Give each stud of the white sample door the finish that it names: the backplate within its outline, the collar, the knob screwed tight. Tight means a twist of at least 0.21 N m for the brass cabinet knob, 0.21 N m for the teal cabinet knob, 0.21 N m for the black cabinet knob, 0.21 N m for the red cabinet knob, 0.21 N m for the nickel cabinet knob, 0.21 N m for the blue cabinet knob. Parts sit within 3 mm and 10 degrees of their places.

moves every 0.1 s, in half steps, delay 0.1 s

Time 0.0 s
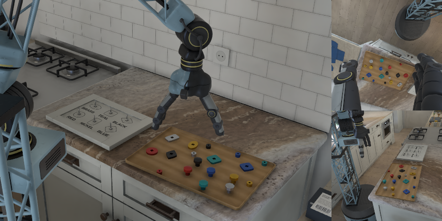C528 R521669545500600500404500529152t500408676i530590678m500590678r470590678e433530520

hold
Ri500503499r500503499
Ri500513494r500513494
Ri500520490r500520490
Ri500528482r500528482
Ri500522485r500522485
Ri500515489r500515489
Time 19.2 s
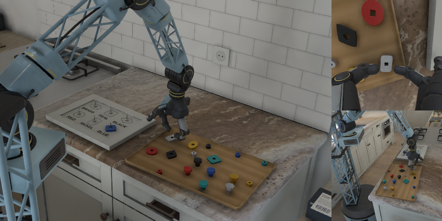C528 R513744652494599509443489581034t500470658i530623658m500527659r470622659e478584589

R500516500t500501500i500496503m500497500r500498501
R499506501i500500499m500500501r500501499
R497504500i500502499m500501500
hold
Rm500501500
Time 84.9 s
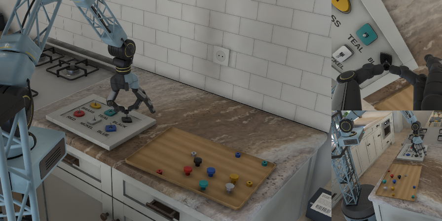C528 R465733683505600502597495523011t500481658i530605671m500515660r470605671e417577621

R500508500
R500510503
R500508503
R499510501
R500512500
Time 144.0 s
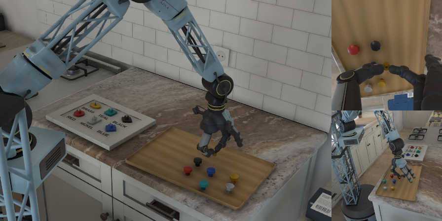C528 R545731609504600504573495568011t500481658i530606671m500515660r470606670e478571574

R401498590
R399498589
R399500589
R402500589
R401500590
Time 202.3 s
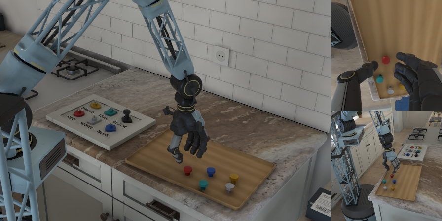C528 R525729593505600506569493572044t500465676i530533678m500533678r470533678e472559563

R503528494
R500514497
hold
hold
hold
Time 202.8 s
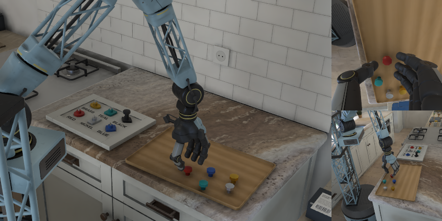C528 R526733592505600506568492573044t500465676i530533678m500533678r470533678e475562563

hold
R499502501t500501500i500499500m500498500r500498500
R500508503500502500500t500501500i500501500m500500501r500499500
R500518503t500508498i500496499m500496499r500496499
R501526501500502500500t500501500i500499500m500499500r500499500
R500530500t500501500
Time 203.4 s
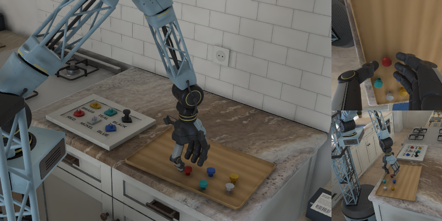C528 R526736593505600506568493573038t500469675i530531677m500530678r470530677e477564564

R500528500t500510498i500495499m500494499r500494499
R500520500t500500501i500500501m500499501r500499501
R500512500t500501500i500499500m500499500r500499500
Rt500496502i500501501r500502501
Rt500497501m500501500
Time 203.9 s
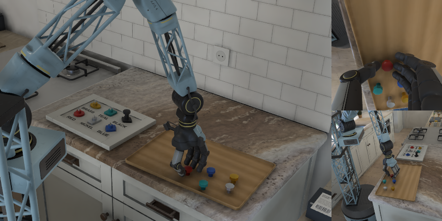C528 R526741593505600506569493572035t500470675i530530678m500529678r470529678e480567565

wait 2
Rt500504500i500497500m500497500r500496500
Rt500507500i500493500m500493500r500493500
Rt500511500i500490500m500490500r500489500
Rt500505500i500490500m500501500r500494500
Rt500499500i500495500m500502500r500494500
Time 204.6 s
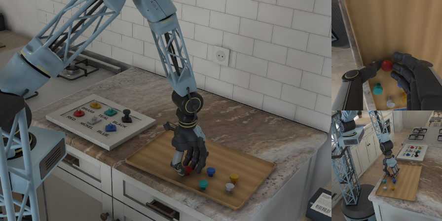C528 R526741593505600506569492572028t500474677i530522678m500526679r470520678e480567565

Rt500502499i500500499m500497499r500499500
Rt500506498i500500499m500492498r500498499
Rt500511497i500498499m500491498r500497498
Rt500513496i500496499m500492498r500496498
Rm500491498
R500496500m500490497
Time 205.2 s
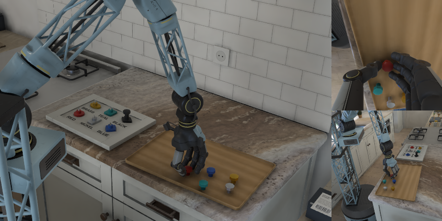C528 R526741593505600506569492572027t500477676i530518677m500527679r470516677e480567565

R500492500t500509497m500488497r500498500
R500484500i500499500m500487497
R500476500
R500470500
R500470500
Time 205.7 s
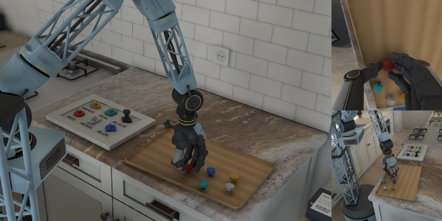C528 R526737593505600506569492572026t500478675i530516677m500528679r470514676e477564564

R500476500
R500484500
R500490500i500499500m500486496
hold
hold
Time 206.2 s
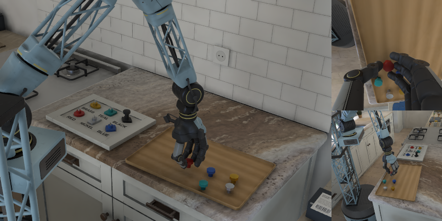C528 R526733593505600506569492572026t500478675i530516677m500528679r470514676e475562563

hold
R496492504500494500500
R486482511500486500500
R471464527501468499500
R451452544501450499500
R437456559500432500500
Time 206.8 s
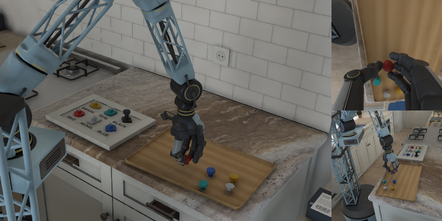C528 R522728596505600507556492582026t500478675i530515677m500528679r470514676e471557561

R424472569500420500500
R422488574501414501500
R422494574501414501500
R422498574501414501500
R420500576501414501500
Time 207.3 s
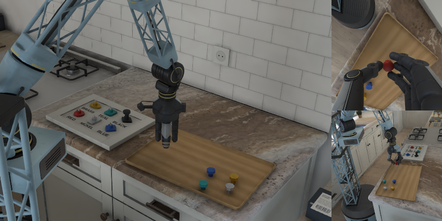C528 R502722614500600508488492599026t500478675i530515677m500528679r470514676e467555562

R422500574501414501500
R422500572501414501500
R422500574503414503500
R422500574501414504500
R422500574500414503500t500508498m500485496
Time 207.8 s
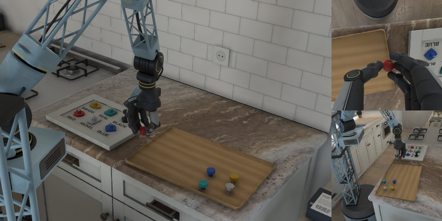C528 R482722633493600506422491562026t500478675i530515677m500528679r470514676e469559567

R420500576501414501500
R420500576501416501500
R422500574501416501500
R420500573501414501500
R419500574501414501500
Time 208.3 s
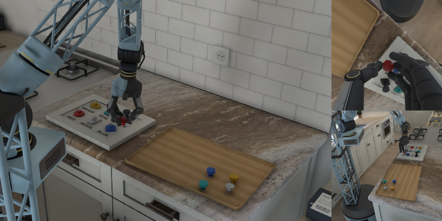C528 R461723652490599499401490491026t500478676i530515677m500527679r470514676e471567578

R419500574501416501500
R419500574500416503500
R419500574500414503500
R419500574500414500500
R419500574500414500500
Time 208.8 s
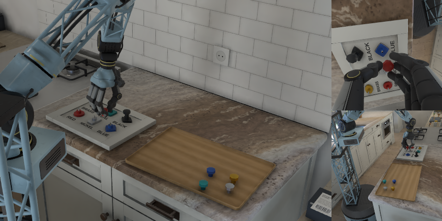C528 R441723670492599492436488424026t500478676i530515677m500527679r470514676e470580594

R419500574500414500500
R420500573500414500500
R422500572500416500500
R427504563500426500500
R440508553501438501500
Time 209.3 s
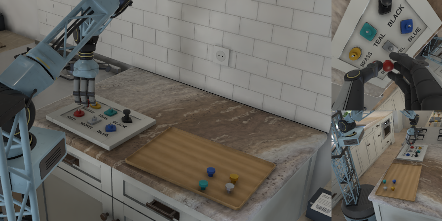C528 R420722689500599488506488401026t500478676i530515677m500527679r470514676e462593611

R459514536503458500500
R478518520503476500500
R492518506500490500500
R499512501
hold
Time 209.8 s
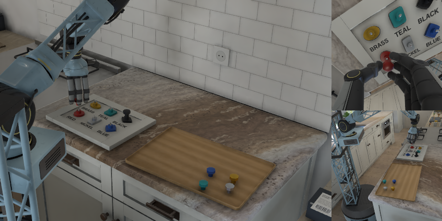C528 R413727696504599488533488406026t500478676i530515677m500527679r470514676e458599617

R500500500
hold
hold
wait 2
R501502499
R501506499
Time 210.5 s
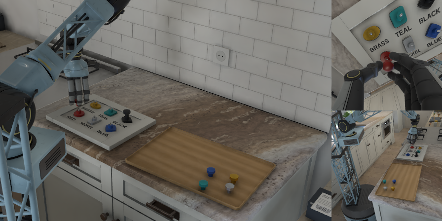C528 R413727696503599488532488406026t500478676i530515677m500527679r470514676e459599617

R501510496501500501500
R500512497
R501510499m500485495
R500508500
R499508499
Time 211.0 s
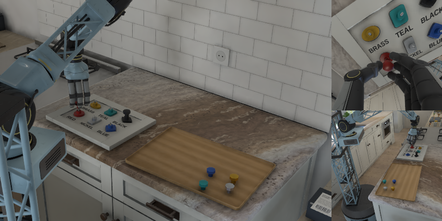C528 R413730695503599489532489406026t500478676i530515677m500527679r470514676e459600617

R499510499e506512503
R501510499
R501512499
hold
hold
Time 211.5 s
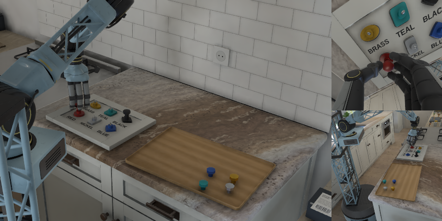C528 R413732695503599489532489406026t500478676i530515677m500528679r470514676e460602618

hold
R500494500
R500490500
R500486500
R500482500
R500482500
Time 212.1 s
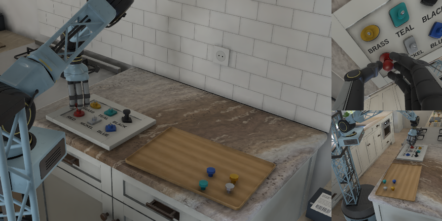C528 R413730695503599489532489406026t500478676i530515677m500527679r470514676e460600617

R500490500
hold
hold
hold
hold
hold
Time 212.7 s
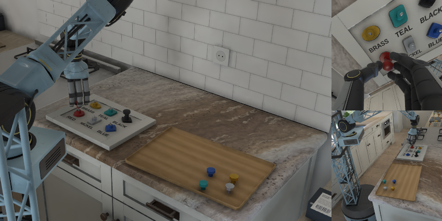C528 R413729695503599489532489406026t500478676i530515677m500527679r470514676e460600617

R500502497499500501500
R500504497500500503500
R499502499
R499496499500500503500
R499498499500500503500
R501504499
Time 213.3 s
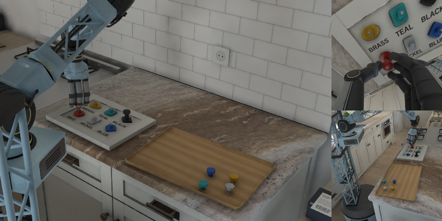C528 R412729695501599489533489406026t500478676i530515677m500527679r470514676e461600616

R501508499
R500506500
hold
hold
hold
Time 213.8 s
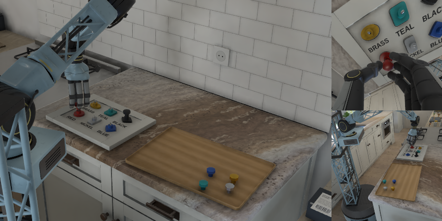C528 R413730695500599489533490406026t500478676i530515677m500527679r470514676e461601617

R499502499
hold
R500504500
R500504500
hold
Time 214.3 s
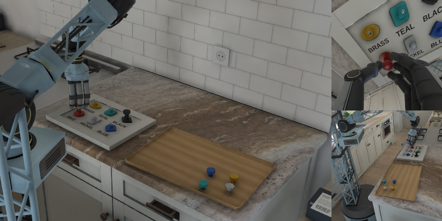C528 R413731695501599489533490406026t500478676i530515677m500527679r470514676e461602617

hold
hold
R500500497503508500500
R503500497508518500500
R503500497511534500500
R503500497510550498500
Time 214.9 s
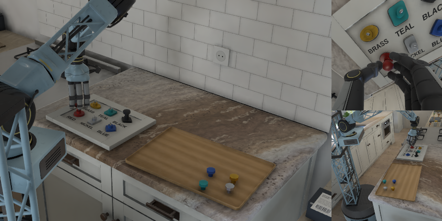C528 R413731695500600493525493403026t500477676i530515677m500527679r470514676e461599615

R501500499508568497500
R503500500508580497500
R504500499507588496500e469464498
R504500499503592497500
R504502499501594499500
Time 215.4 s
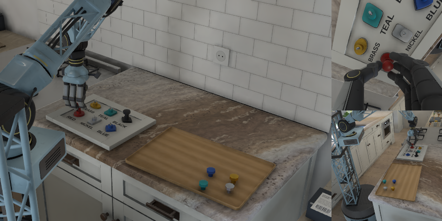C528 R413731694500600500460500408026t500477677i530515677m500526678r470514676e454590614

R504500499501598499500
R504500499501600499500
R503500497500600500500
R503500497500598500500
R503500497500600497500
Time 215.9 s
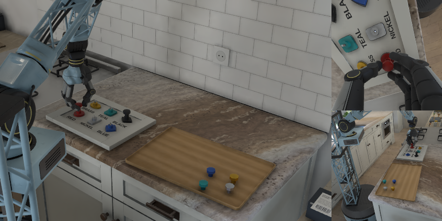C528 R414731694499600500404499472026t500477677i530515677m500527678r470514676e444582615

R501500496500602497500
R501500496500604497500
R501500496499606499500
R501502496499608499500
R500502497499610499500
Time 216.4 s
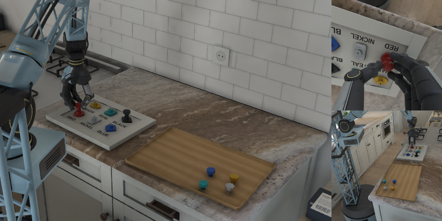C528 R414731693499600500419499559026t500477676i530515677m500527678r470514676e430577617

R499500496500610497500
R499502496500608497500e444490509
R497502497499608499500
R499502499499612499500m500487497
R499502499499614499500
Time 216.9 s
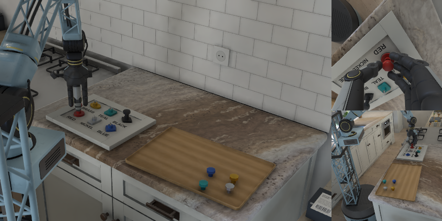C528 R413731693499600501503499600026t500477676i530515677m500527678r470514676e415574619

R497502500499614499500
R497502500499614499500
R497502500499614499500
R499502501500614500500
R499502501500614500500
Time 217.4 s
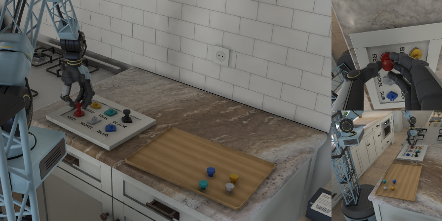C528 R412731694500600500587500550026t500477676i530515677m500527678r470514676e399574621

R499502501500614500500
R500502503500612500500
R501502501500610500500
R501502501500608500500
R501502501499608499500
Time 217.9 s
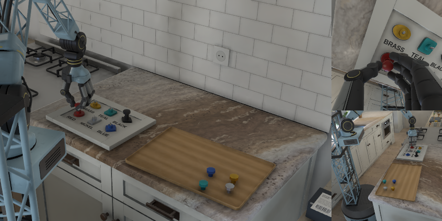C528 R412731694500600500589500454026t500477677i530515677m500527678r470514676e385577623

R501502501500608500500
R503502503501608499500
R504502501501606499500
R504502501501604499500
R503500500501600499500
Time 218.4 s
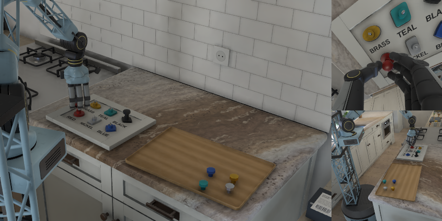C528 R413732695500600500514500401026t500477676i530515677m500527678r470514676e371583624

R503500500501594499500
R503502500500576500500
R503502500500552500500e463526503
R503500500500528500500
hold
